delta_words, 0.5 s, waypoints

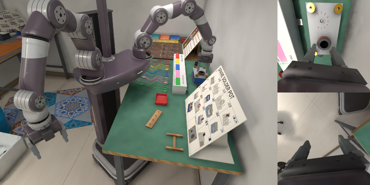R -329 542 403, 0 100 0, 70 0 71, 94. L 461 580 1085, 1 100 0, 94 -1 -34, 50. Base. Camera 1482, 0 58 81, 100 0 0

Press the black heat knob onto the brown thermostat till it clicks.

R left 1 down 1 near 1 tipaway 0 L left 29 down 26 near 80 ccw 5 tipleft 1 B500500500
